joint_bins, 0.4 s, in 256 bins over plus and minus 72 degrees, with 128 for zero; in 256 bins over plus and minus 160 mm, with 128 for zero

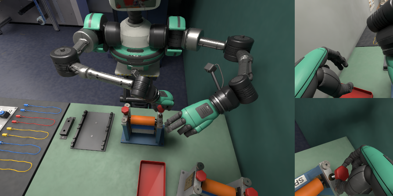R joints 99 10 -91 82 125 -67 -52, 376 146 285, 1 0 -100, -47 88 0, 18, tips 14 24 124, 15 68 125, 7 45 62, -10 43 56, -22 42 51. L joints 109 60 -95 85 139 -60 -31, 524 181 404, -5 -41 -91, -59 75 -30, 38, tips 15 -20 125, 24 -73 125, 6 -74 125, -10 -40 66, -22 -39 60. Torso joints 366. Base. Camera 775 98 849, -62 -3 -78, -6 100 1

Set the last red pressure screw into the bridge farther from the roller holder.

127 128 128 128 127 129 128 7 128 128 128 128 128 128 128 128 128 128 128 128 128 128 128 128 128 128 128 128 128 128 102 128 128 128 128 128 128 128 128 128 128 128 128 128 128 128 128 128 128 128
